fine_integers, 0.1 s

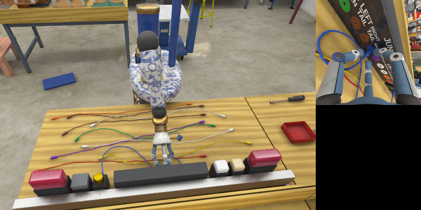R 648 -5 62, 82 0 -57, 30 -85 43, 29, tips 0 -23 147, 19 11 146, -20 11 147. Base. Camera 1131 -116 962, -69 10 -72, 13 99 2
64782,-453,6235,24840,7062,12909,2899,0,-2262,14676,1911,1096,14650,-1978,1142,14652,0,0,0

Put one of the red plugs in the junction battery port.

63569,540,7919,24619,7582,13367,2864,0,-2209,14641,1925,1093,14649,-1918,1150,14646,-18,0,0
